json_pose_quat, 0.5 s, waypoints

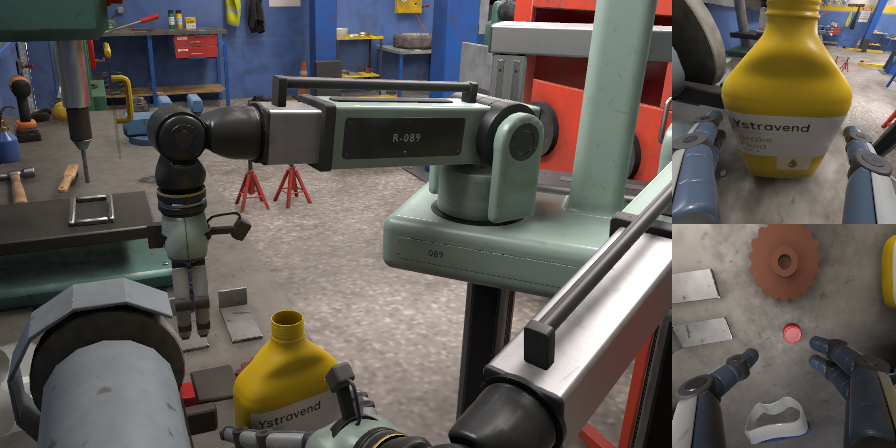R 426 -460 1009, 0 0 -100, 75 66 0, 56, tips 0 -37 145, 12 36 147, -12 36 147. L 539 -237 989, -51 -79 -34, -84 54 0, 126, tips 0 76 146, 12 -74 147, -12 -74 147. Camera 1032 36 1429, -85 -40 -36, -43 90 0
{"right": {"position": [0.426, -0.460, 1.009], "rotation": [0.001, 0.414, 0.910, -0.001], "gripper": 0.056, "thumb": [0.000, -0.037, 0.145], "index": [0.012, 0.036, 0.147], "middle": [-0.012, 0.036, 0.147]}, "left": {"position": [0.539, -0.237, 0.989], "rotation": [0.502, 0.393, -0.719, 0.276], "gripper": 0.126, "thumb": [0.000, 0.076, 0.146], "index": [0.012, -0.074, 0.147], "middle": [-0.012, -0.074, 0.147]}}

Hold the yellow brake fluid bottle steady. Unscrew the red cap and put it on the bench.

{"right": {"position": [0.415, -0.459, 1.029], "rotation": [-0.001, 0.414, 0.910, -0.001]}, "left": {"position": [0.556, -0.159, 1.016], "rotation": [0.503, 0.392, -0.719, 0.275], "middle": [-0.012, -0.075, 0.147]}}
